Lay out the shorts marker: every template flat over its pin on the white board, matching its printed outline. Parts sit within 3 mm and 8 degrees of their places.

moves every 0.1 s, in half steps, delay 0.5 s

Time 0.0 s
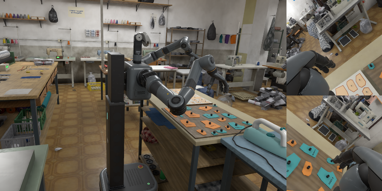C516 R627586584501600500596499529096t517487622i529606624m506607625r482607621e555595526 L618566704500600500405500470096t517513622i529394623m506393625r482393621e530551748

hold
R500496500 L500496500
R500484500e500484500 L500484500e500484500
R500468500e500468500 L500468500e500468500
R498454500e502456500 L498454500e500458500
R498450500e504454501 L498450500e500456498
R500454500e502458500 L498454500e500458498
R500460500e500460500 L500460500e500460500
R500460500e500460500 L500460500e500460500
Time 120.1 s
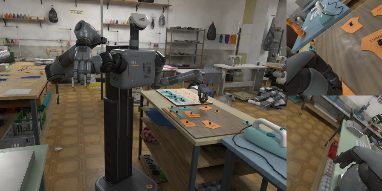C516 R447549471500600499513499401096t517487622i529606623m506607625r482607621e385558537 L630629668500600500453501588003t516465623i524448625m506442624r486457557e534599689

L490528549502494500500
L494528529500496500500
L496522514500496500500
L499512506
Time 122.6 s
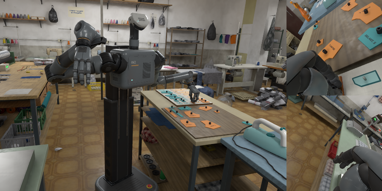C516 R446549470500600499513499401096t517487622i529606623m506607625r482607621e385558537 L622640699500600500444500583003t517465623i524448625m506443624r486457557e529597691

Lt500492498m500505498
L502502500t500497499i500501500m500502499
Lt500501500i500499500m500499500
Lt500501500
Lt500501500i500498500m500498500
Lt500502500i500497500m500498500
L500492500t500505500i501493501m500495500
L502482498t500511500i502480501m500490500r500501505
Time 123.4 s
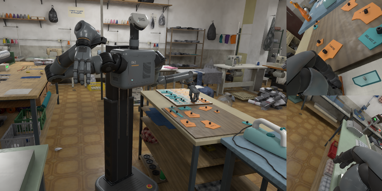C516 R446549471500600499513499401096t517487622i529606623m506607625r482607621e385558537 L622640699500600500445500583004t517466624i524448625m506442624r486457557e529597691

L505466493500504500500t500509500i501486500m500492500
L510458483500510500500t500504500r500501505
L523462465500516500500i500499499r500501505
L537474444500520500500r500501505
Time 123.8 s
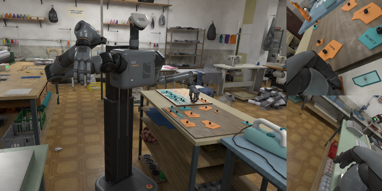C516 R446549471500600499513499401096t517487622i529606623m506607625r482607621e385558537 L622639699500600500445500583010t517468624i524444625m506440624r486457557e529597692

L550488426500522500500
L557498415500522500500
L555506418500522500500
L548512426500524500500
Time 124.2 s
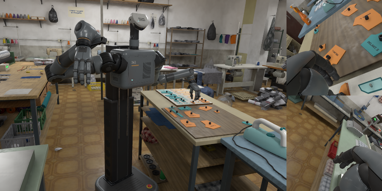C516 R446549471500600499513499401096t517487622i529606623m506607625r482607621e385558537 L625632695500600500450500587028t517476624i526431625m506432624r487459563e532595693

L536522442500524500500
L525528459498522500500
L515528476498516500500
L508522487500508498500
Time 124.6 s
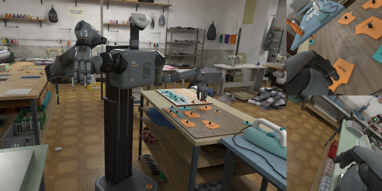C516 R447549471500600499513499401096t517487622i529606623m506607625r482607621e385558537 L636631678500600500465500594027t517475624i526431624m506432624r487460566e544595692

L503512494500504498500
hold
hold
hold
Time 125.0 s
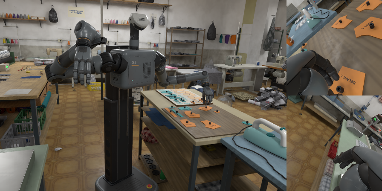C516 R447549471500600499513499401096t517487622i529606623m506607625r482607621e385558537 L642636669500600500480500598027t517475624i526431624m506432624r487460566e554595689

L502508500t500497500i500502500m500502500
L502518498t500495500i500504500m500504500
L500520498t500495500
L500514498t500495500i500504500m500504500
L500508500t500496500i500504500m500504500
